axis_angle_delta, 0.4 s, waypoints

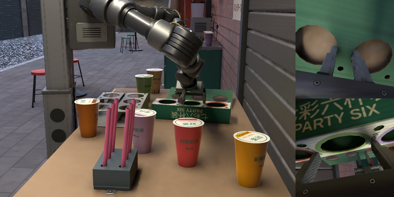R 459 -70 84, 24 68 -69, -94 34 0, 98. L 503 218 34, 7 18 -98, 94 -33 1, 30. Base. Camera 144 -1583 469, 8 97 -24, 100 -8 0

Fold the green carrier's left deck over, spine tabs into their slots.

right position: -0.1 -0.3 -0.9; rotation: -0.97 0.25 -0.01 1.2
left position: -0.8 -2.6 4.7; rotation: 0.95 -0.31 -0.05 11.0; gripper: 2.0
base: 0.0 0.0 0.0
